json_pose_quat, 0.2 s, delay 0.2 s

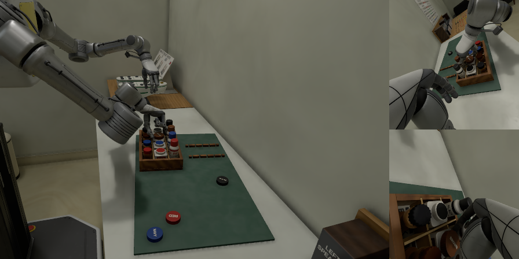R 556 11 89, 16 -39 -91, 92 39 0, 34, tips 13 16 134, 16 85 135, 7 48 70, -11 46 62. L 573 310 211, 0 0 -100, -34 94 0, 60, tips 12 -13 134, 26 -89 136, 7 -89 135, -11 -44 71. Base. Camera 310 -1050 636, 33 84 -43, 94 -34 7
{"right": {"position": [0.556, 0.011, 0.089], "rotation": [0.180, 0.541, 0.813, -0.120], "gripper": 0.034, "thumb": [0.013, 0.016, 0.134], "index": [0.016, 0.085, 0.135], "middle": [0.007, 0.048, 0.070], "ring": [-0.011, 0.046, 0.062]}, "left": {"position": [0.573, 0.310, 0.211], "rotation": [0.002, 0.173, -0.985, 0.000], "gripper": 0.060, "thumb": [0.012, -0.013, 0.134], "index": [0.026, -0.089, 0.136], "middle": [0.007, -0.089, 0.135], "ring": [-0.011, -0.044, 0.071]}, "base": [0.000, 0.000, 0.000]}

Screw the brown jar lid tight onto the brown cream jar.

{"right": {"position": [0.555, 0.010, 0.098], "rotation": [0.202, 0.357, 0.908, -0.080], "thumb": [0.013, 0.017, 0.134], "middle": [0.007, 0.047, 0.080], "ring": [-0.011, 0.044, 0.070]}, "left": {"thumb": [0.013, -0.013, 0.134], "index": [0.026, -0.089, 0.135], "ring": [-0.011, -0.044, 0.072]}}
